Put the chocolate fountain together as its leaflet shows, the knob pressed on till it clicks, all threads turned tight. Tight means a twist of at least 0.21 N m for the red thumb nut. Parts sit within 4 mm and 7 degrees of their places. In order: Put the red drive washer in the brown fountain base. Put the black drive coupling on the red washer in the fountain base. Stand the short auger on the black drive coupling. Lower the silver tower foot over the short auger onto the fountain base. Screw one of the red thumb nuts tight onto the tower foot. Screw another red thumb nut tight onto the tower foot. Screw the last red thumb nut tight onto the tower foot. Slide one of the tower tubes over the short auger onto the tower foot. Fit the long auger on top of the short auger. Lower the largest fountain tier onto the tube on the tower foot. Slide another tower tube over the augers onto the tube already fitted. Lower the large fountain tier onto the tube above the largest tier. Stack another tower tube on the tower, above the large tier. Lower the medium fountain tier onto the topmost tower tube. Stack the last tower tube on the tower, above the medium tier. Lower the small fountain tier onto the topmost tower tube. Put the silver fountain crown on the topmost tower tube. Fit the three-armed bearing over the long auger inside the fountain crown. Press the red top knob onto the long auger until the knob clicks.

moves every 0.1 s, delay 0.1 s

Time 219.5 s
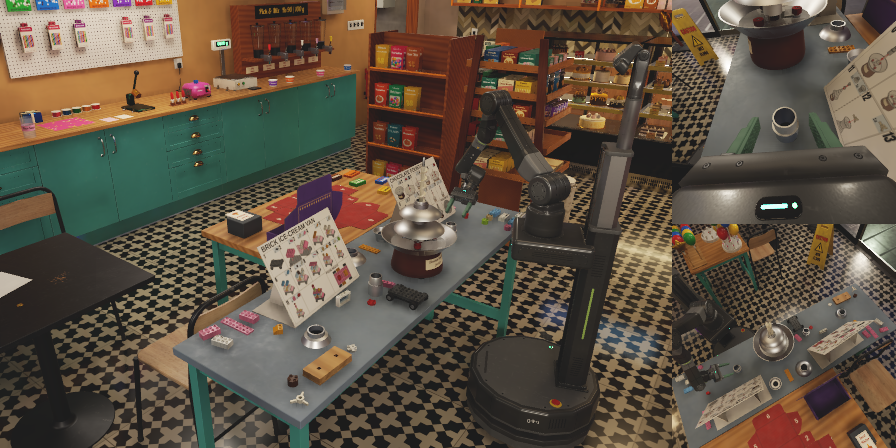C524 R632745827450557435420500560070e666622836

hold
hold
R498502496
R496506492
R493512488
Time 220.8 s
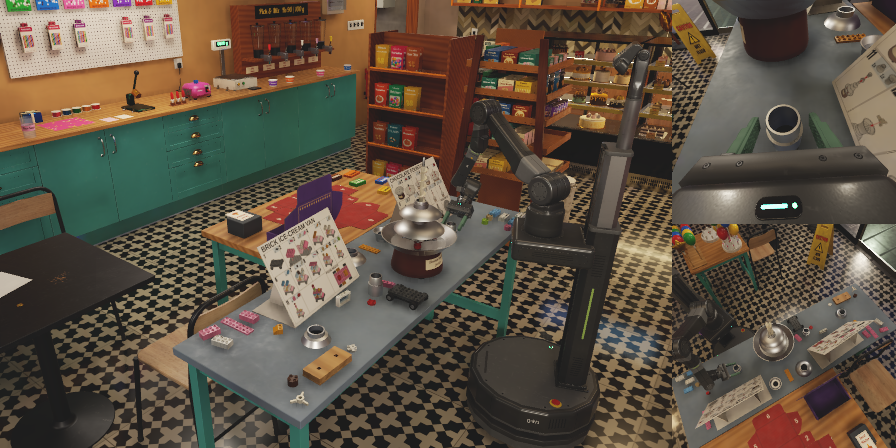C524 R627759821450557435420500560070e658633840

hold
R500499500500500499460
R500499500500500500460
R501499499500500500460
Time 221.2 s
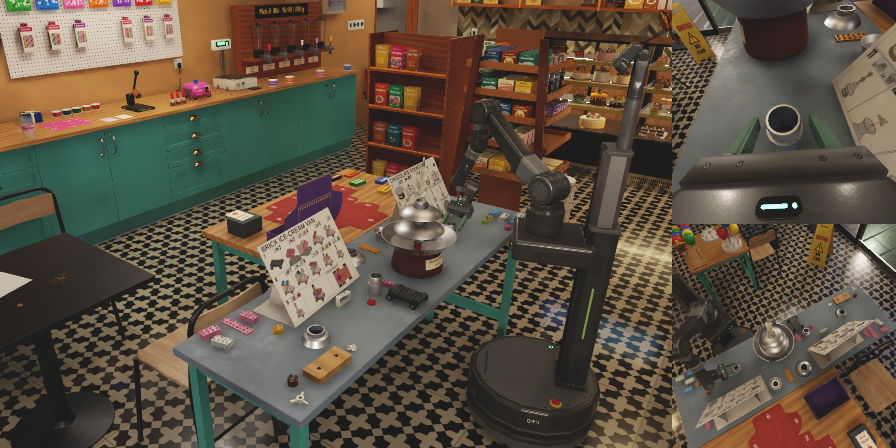C524 R627759821451557435420500560070e657633840

hold
R500500499500500500460
R500500499500500500490
R500500499501500500490
R500500499501500500490
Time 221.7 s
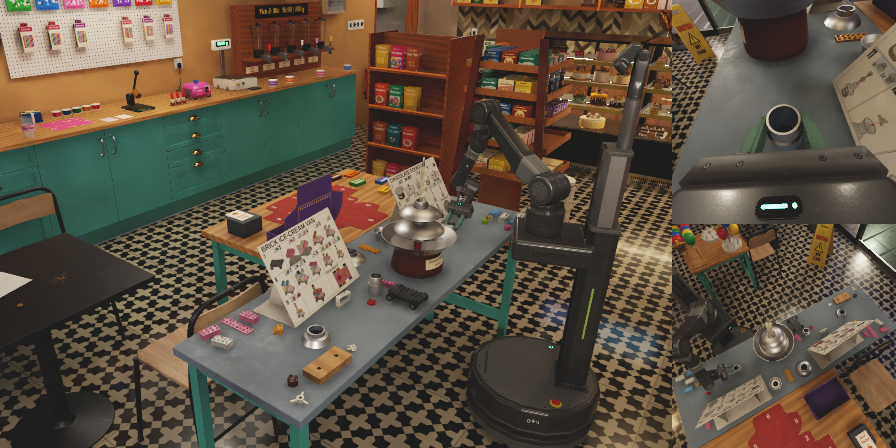C524 R627759821451557434420500560047e657633840

hold
hold
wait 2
R500493499
R500485498
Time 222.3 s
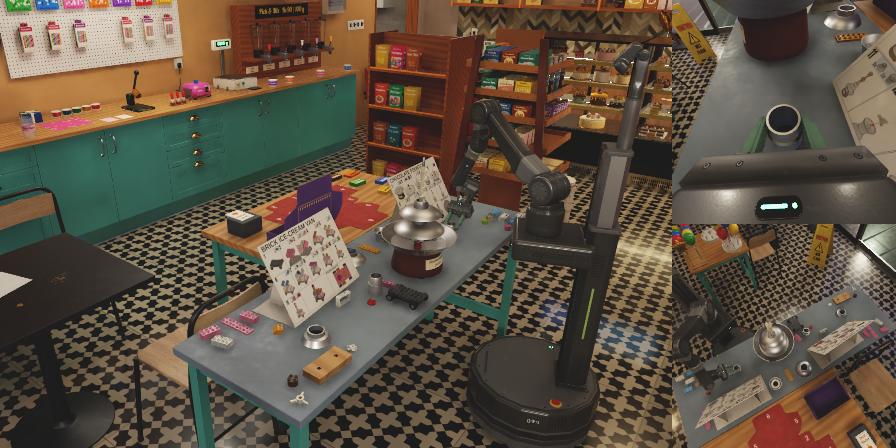C524 R627758821451558435420500560046e658632839

R499472496
R497459494
R494449490
R492443487499500501500
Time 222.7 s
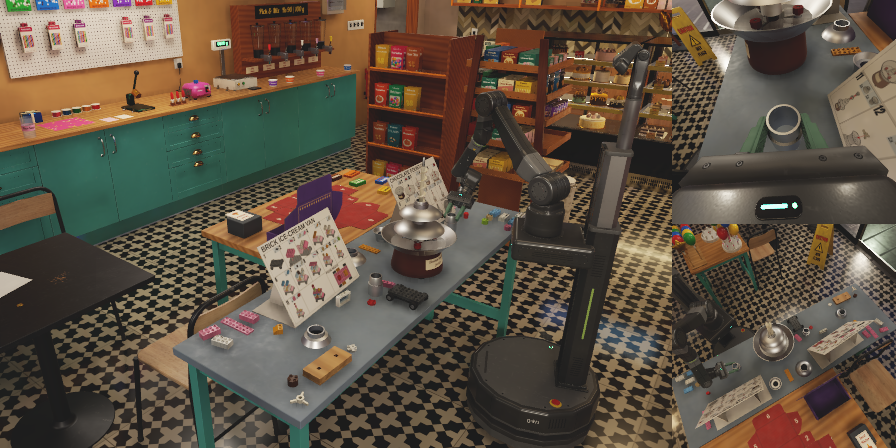C524 R625741819451558435420500560046e662617828

R491441486
R490441485
R489442484
R488442483
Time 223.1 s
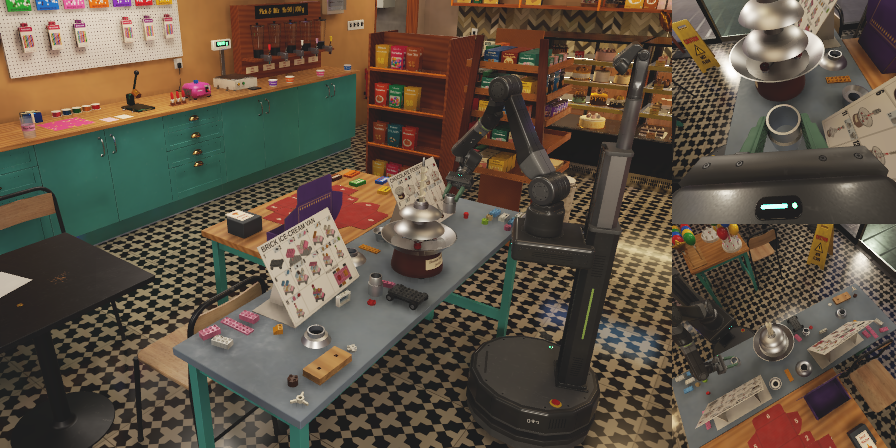C524 R621719813451558435420500560046e668603814

R488442482
R487443481
R486444480
R485444480
